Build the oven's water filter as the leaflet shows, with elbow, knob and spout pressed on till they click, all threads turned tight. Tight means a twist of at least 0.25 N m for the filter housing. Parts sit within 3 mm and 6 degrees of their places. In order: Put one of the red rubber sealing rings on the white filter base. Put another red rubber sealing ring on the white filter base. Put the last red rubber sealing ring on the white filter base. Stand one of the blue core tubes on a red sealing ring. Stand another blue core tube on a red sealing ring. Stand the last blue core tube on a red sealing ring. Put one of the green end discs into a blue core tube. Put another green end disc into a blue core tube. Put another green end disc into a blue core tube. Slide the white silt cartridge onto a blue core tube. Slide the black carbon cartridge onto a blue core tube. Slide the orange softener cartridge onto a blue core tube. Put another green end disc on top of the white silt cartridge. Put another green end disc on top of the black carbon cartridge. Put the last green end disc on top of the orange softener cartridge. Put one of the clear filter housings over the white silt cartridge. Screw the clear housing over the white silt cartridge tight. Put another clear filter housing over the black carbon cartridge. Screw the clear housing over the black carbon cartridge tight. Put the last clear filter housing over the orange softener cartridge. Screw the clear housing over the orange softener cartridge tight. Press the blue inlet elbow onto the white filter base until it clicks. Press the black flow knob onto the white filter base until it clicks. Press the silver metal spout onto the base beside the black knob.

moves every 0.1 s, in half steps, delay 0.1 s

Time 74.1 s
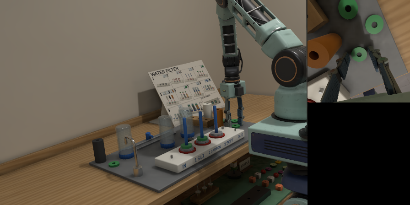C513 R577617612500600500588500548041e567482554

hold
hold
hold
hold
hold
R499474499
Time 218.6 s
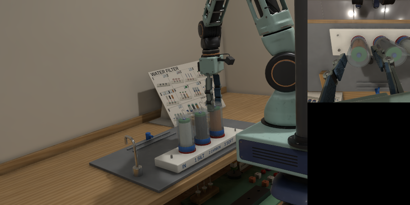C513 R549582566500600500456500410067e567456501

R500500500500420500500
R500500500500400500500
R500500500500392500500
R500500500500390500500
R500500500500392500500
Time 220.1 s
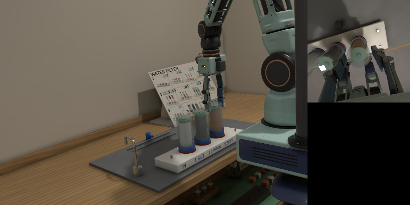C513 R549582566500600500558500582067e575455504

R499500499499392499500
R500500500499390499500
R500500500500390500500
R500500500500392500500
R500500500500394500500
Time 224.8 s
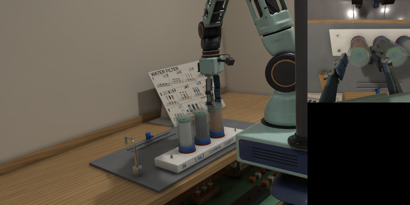C513 R549583566500600500449500414067e566457501

hold
hold
R500500500500476500500
R500500500500446500500
R500500500500418500500
R500500500500400500500
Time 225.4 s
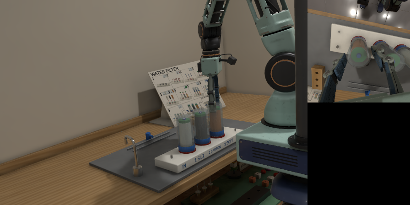C513 R549583566500600500483500402067e568456502

R500500500500392500500
R500500500500392500500
R500500500500390500500
R500500500500390500500
R500500500500390500500
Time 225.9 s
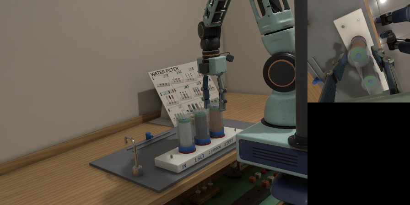C513 R549583566500600500576500435067e571456503

R500500500500390500500
R500500500500390500500
R500500500500390500500
R500500500500392500500
R500500500500388500500
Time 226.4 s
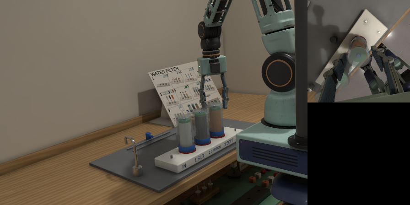C513 R549583566500600500595500531067e573456504

R500500500499388499500
R500500500499392499500
R499500501500390500500
R500500500500390500500
R500500500500392500500
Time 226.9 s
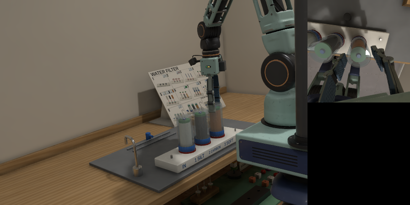C513 R549583566500600500521500598067e575456505

R500500500500388500500
R500500500500390500500
R500500500500392500500
R500500500500402500500
R500500500500414500500
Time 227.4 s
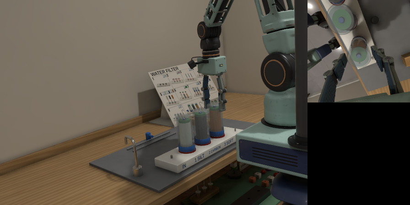C513 R549583566500600500429500570067e577456506

R500500500500436500500
R500500500500458500486
R500500500500480500500
hold
hold
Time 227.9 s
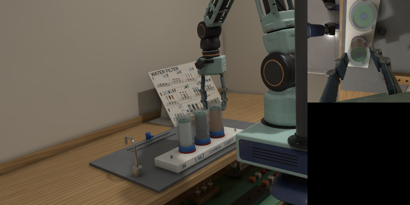C513 R549583566500600500409500541057e578456506

hold
R500500500500500500495
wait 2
R500502500500526500500
R500502500500554500500
R500502500500584500500
R500502500500604500500
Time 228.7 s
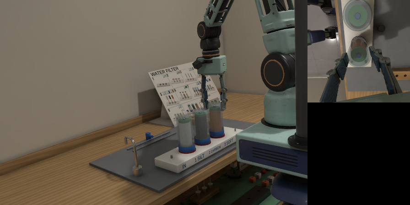C513 R549583566500600500424500565057e577456506

R500502500500614500500
R500502500500616500500
R500502500500616500500
R500502500500616500500e487500494
R500502500501616501500
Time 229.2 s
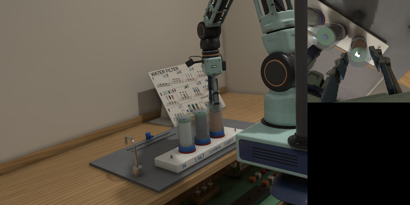C513 R549583566500600500521500598057e575456505

R501502499500618500500
R501502499500618500500
R501502499500618500500
R501502499500618500500
R500502500500618500500
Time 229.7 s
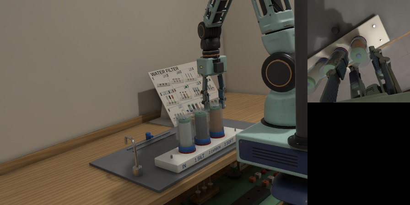C513 R549583566500600500597500526057e572456504

R499502499500616500500
R499502499500616500500
R499502499500618500500
R499502499500616500500
R499502499500618500500
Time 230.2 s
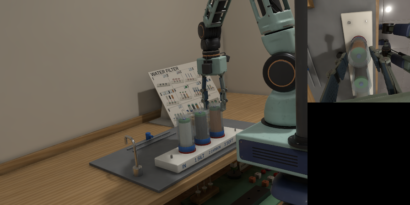C513 R549583566500600500567500426057e570456503

R499502499500614500500
R499502499500600500500
R499502499500580500500
R499502499500558500500
R500500500500540500500
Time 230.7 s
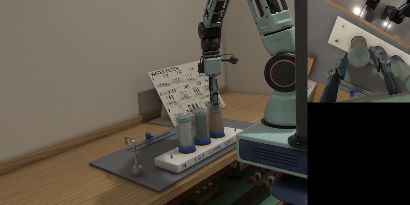C513 R549583566500600500483500401057e567457502

R500500500500528500500e488502495
R500500500500520500500
R500500500500514500500
hold
hold
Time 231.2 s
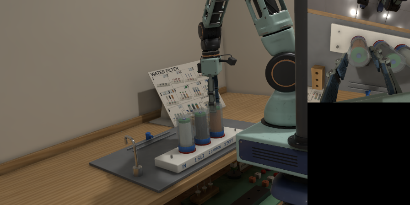C513 R549583566500600500465500406057e566457501

R500500500500504500510
hold
hold
hold
R500498500
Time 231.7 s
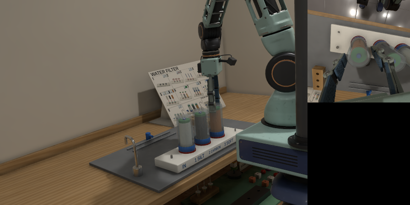C513 R549583566500600500464500407067e566457501

R500478500
R499456501
R492442503500496500500
R482442508500490500500
R463462518500478500500
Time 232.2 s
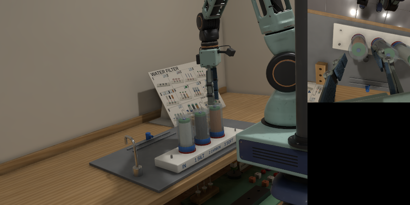C513 R547572567500600500467500406067e572455497

R445488526500466500492
R434512532499452499500
R428528535500440500484
R430536534500436500500
R431534532501434501493
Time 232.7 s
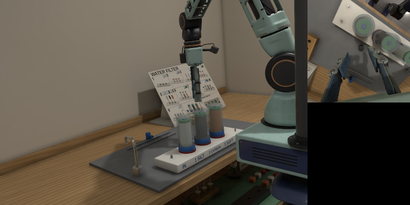C513 R530575575501600499513499401051e557460505

R434534532501430501500
R437534532501430501493
R438532531501430501500
R438532531501430501500
R438532531501430501500
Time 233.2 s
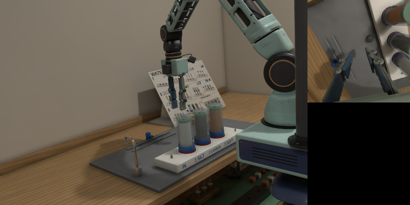C513 R513584584501600500572499430038e547469517

R437534529499430501500
R435534531499430501500
R433534534501432501497
R431534532501436501500
R430536534501440501500
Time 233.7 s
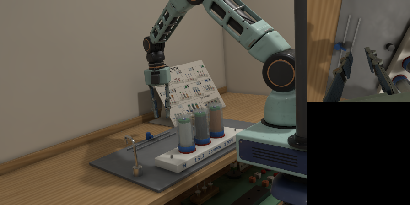C513 R495593593501600499599499488035e538482529

R437536532501450501500
R444530527501460501500
R459520519501474501500
R474514511501486501500
R489506506
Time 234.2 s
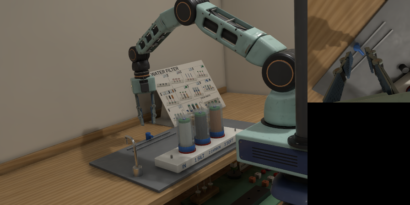C513 R481600599501600500598499520035e532495537

hold
hold
hold
R500520500
R500540500
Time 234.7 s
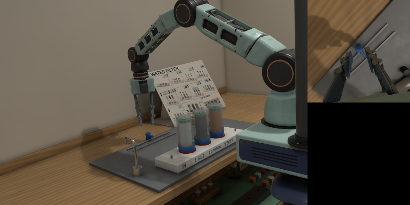C513 R481602599500600500598500520035e532496537

R500556500
R500556500
R499548499
R499532499
R500514500
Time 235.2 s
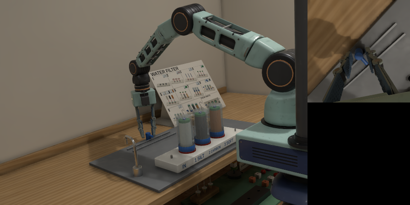C513 R481615599500600500598500520035e529502539

hold
R500500500
R500500500499498501474
hold
R500500500500500500500
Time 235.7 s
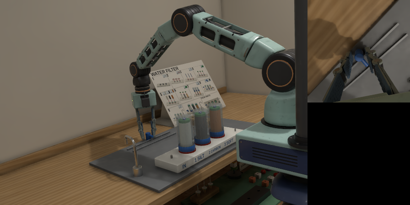C513 R481615599500600500598500521026e530502540

hold
hold
hold
hold
hold
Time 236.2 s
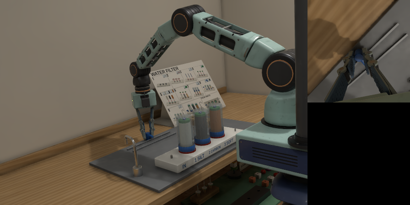C513 R481615599500600500598500521020e530503540

R501476499
R501450496500502500500
R505424486500506500500
R508412473500508500500
R516408455499516499500
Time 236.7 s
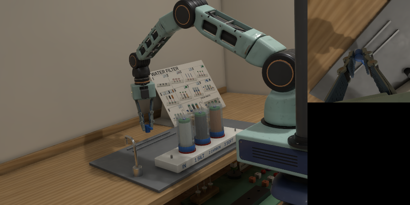C513 R482600596499600500598501517020e533492535

R522418442499524499500
R524430428499534499500
R526438419499542499500
R529450413499548499500
R530460412499554499500
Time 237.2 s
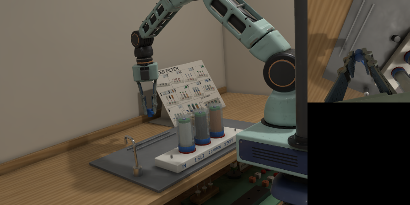C513 R489582576499600501599501484020e541473517

R529468413499556499500
R529472413499558499500
R529476413499558499500
R529478413499558499500
R530478412499558499500
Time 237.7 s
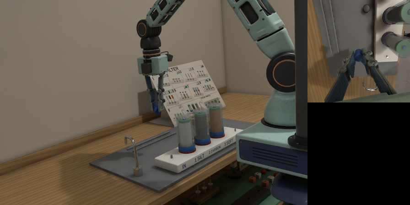C513 R497574553499600500576501435020e552461499

R532480410499556499500
R528486418499548499500
R524496425499540499500
R520520435499532499500
R519546442499524499500
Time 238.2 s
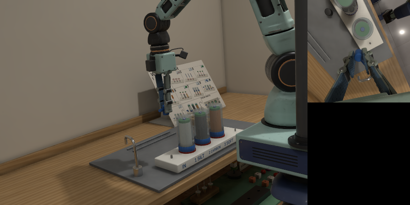C513 R504573531500600500543500410020e565455490

R514578457500516500500
R509600468499510501500
R504598480499506501500
R502584491
R501560499
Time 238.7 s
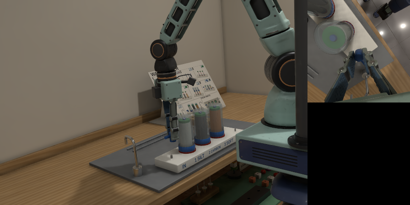C513 R506596523500600500535500406020e553460491

R503538500
R500516500
R500504500
hold
R500500500
hold
R497500497
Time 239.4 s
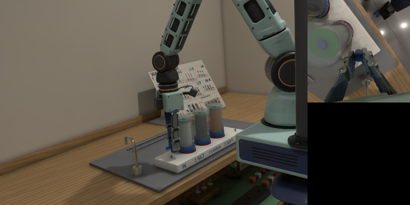C513 R507602523500600500535500406020e549461492

R493500496
R488502495
R490504496499498499500
R493504496
R494506495
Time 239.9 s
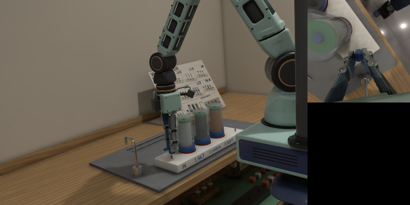C513 R504602522500600499535499407020e547462492

R497508497
R499510499
R500510500
R500510500
R500510500
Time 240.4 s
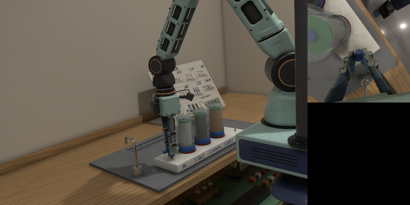C513 R504605522500600499535499406020e545464492

R500512500
R500512500
R500510500
R500500500
hold
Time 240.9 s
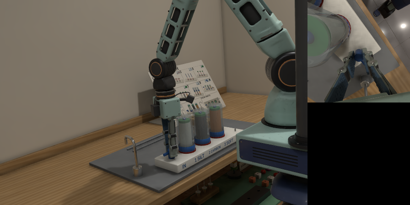C513 R504606522500600499535499407020e544464493

hold
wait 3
R500508500
R500514500
R500520500
R500526500
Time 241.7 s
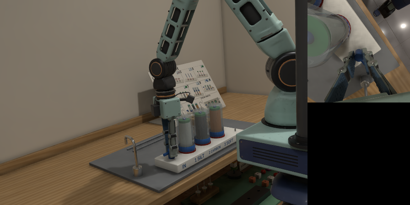C513 R504607522500600499535500406020e544464493

R500528500
R500530500
hold
hold
R500518500
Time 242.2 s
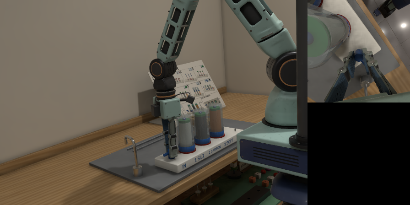C513 R504607522500600500535500406020e543465493

R500508500
R500502500
R500498500
hold
hold
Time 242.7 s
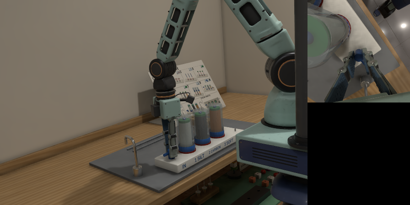C513 R504607522500600500535500406020e544464493

R500498500500500500514
hold
hold
hold
R500488500
R500466500
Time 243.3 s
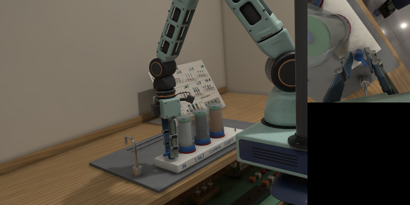C513 R504606522500600500535500406034e545464492

R501436501
R503406505500496500500
R506392514500492500500
R510394525499488499500
R513404536500476497500
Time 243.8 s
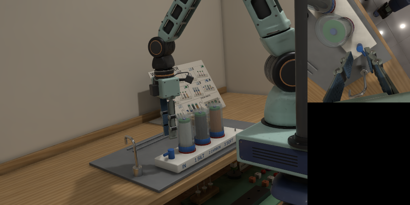C513 R505584524499600500539500408034e563456489

R518420548501464499500
R522440560501452499504
R524458567500440497500
R525476568499434499504
R527490569500428500500
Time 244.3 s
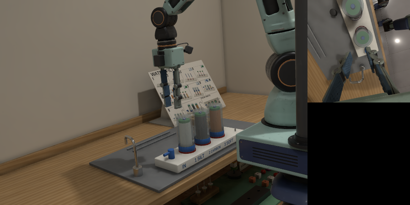C513 R510566539500600500574500433040e571454492

R527500566500426500500
R525508565501426499500
R525518568501424499500
R527528569501428501500
R527544566501434501500
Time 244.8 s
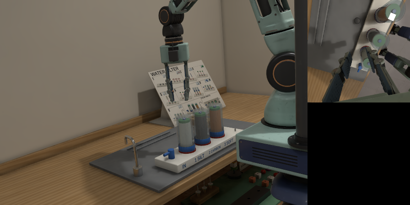C513 R518568557500600499600500495040e565456499

R525560562501444499500
R520574553501456499500
R515590543501470501500
R512596529501480501500
R507590517
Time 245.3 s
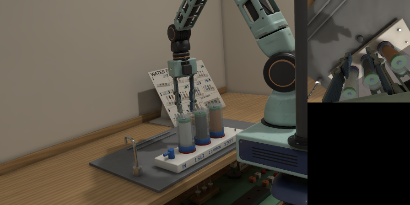C513 R523588572500600499593500536040e555464513

R502570507503496500500
R501548501
R500526500
R500510500
hold
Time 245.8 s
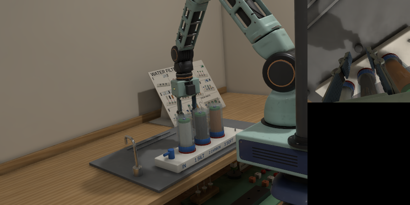C513 R524602573500600500592500539040e550469519

hold
hold
R500516500
R500534500
R500548500
